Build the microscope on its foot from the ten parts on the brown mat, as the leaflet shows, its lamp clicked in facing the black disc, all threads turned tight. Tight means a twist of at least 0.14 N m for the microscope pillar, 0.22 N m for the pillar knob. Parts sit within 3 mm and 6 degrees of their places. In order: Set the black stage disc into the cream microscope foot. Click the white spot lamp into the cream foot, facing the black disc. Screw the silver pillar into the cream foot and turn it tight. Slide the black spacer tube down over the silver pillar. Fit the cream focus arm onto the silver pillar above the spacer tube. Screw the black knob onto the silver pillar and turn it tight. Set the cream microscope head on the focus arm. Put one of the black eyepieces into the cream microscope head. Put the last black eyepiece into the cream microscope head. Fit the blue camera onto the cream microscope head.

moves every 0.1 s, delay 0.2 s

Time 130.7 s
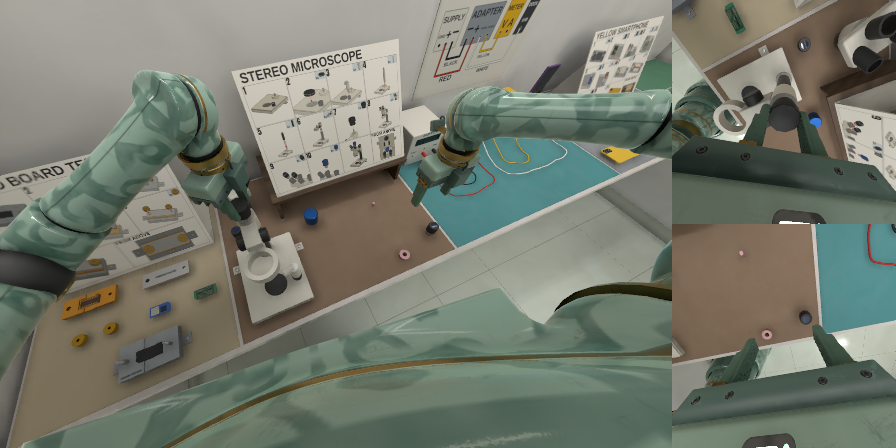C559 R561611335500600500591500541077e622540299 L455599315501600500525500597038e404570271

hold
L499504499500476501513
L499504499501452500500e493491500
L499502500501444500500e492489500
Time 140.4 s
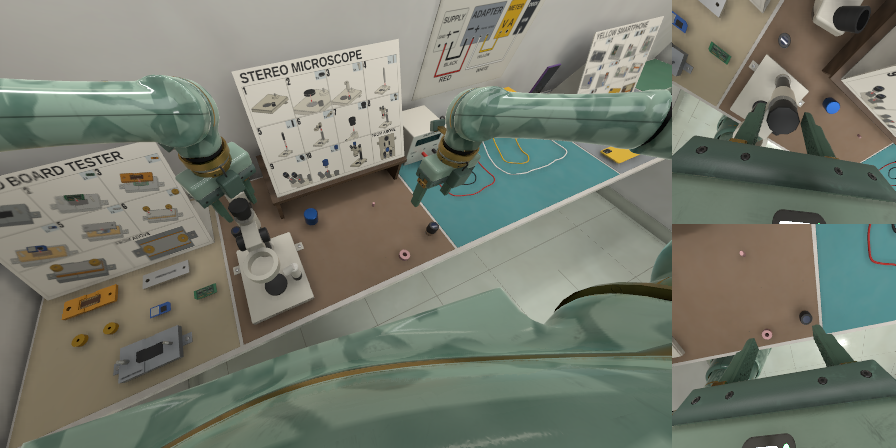C559 R561611335500600500591500541077e622540299 L454601315500600500565500576051e398524274

L501500499500512500460
L501500500500530501490
L501500500500547501490
L500500499500554501490
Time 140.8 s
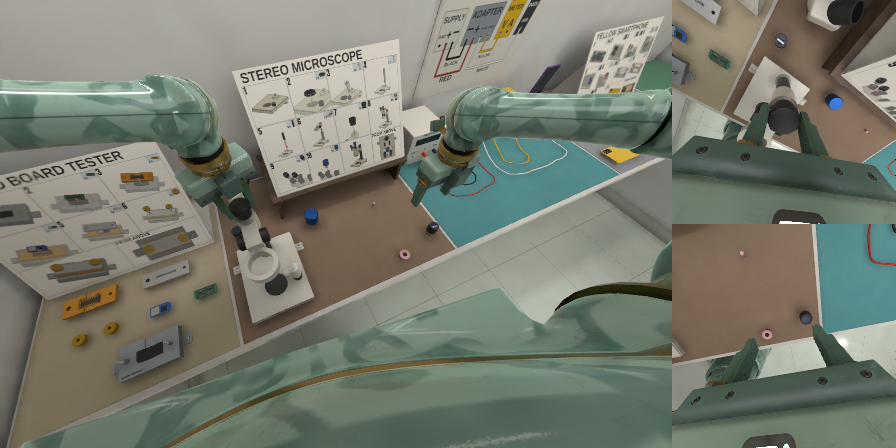C559 R561611335500600500591500541077e622540299 L454601315500600500576500565039e398525274

L500500499500556502500
L500500499500556502500
L500500499500555502500
L500500499500556503500
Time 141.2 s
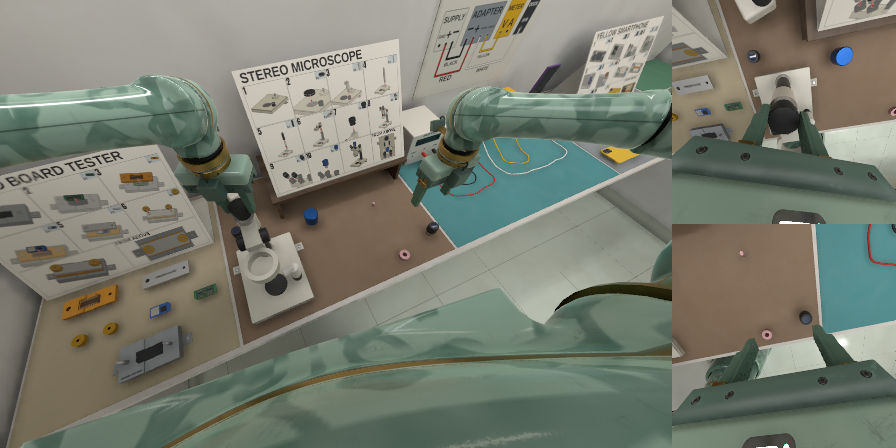C559 R561611335500600500591500541077e622540299 L455601315501600500599499489039e396531273

L499500499500556503500e501517501
L499500499501556503500
L499500500501556502500
L499500500501556502500
